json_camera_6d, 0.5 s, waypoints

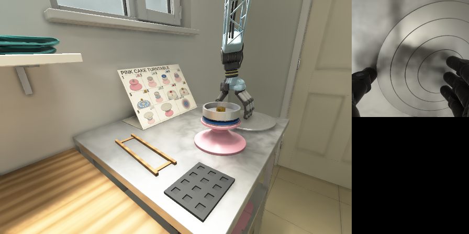R 291 -25 818, 14 95 27, 75 8 -66, 118, tips 0 -71 176, 30 70 178, 0 70 178, -30 70 178. Base. Camera 315, -4 -93 -35
{"arm": {"position": [0.291, -0.025, 0.818], "rotation": [0.650, -0.294, 0.701, 0.747, 0.078, -0.660], "gripper": 0.118, "thumb": [0.000, -0.071, 0.176], "index": [0.030, 0.070, 0.178], "middle": [0.000, 0.070, 0.178], "ring": [-0.030, 0.070, 0.178]}, "base": [0.000, 0.000, 0.000]}

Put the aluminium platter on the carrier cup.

{"arm": {"position": [0.301, -0.021, 0.806], "rotation": [0.644, -0.296, 0.705, 0.752, 0.073, -0.656], "gripper": 0.116, "thumb": [0.000, -0.070, 0.176], "index": [0.030, 0.070, 0.178], "middle": [0.000, 0.070, 0.178], "ring": [-0.030, 0.070, 0.178]}, "base": [0.000, 0.000, 0.000]}
